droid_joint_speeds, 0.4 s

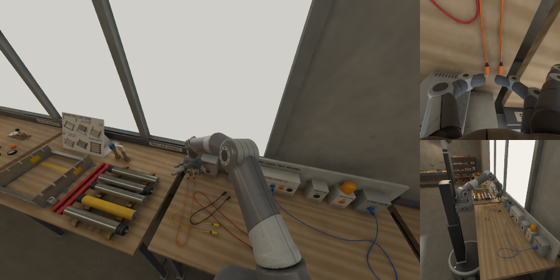R joints -25 62 19 69 -34 52 -64, 642 431 65, 8 11 -99, -13 99 10, 18, tips 0 -21 158, 30 124 158, 0 20 160, -30 122 159. Torso joints 869. Base. Camera 24 176 899, 75 17 -64, 22 -98 0

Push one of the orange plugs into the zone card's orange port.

[-0.07, 0.30, -0.08, -0.34, 0.08, 0.24, 0.20, 0.88, 0.000, 0.000, 0.000, 0.000, 0.000, 0.000, 0.000, 0.000, 0.000, 0.000, 0.000, 0.000, 0.000, 0.000, 0.000, 0.000]
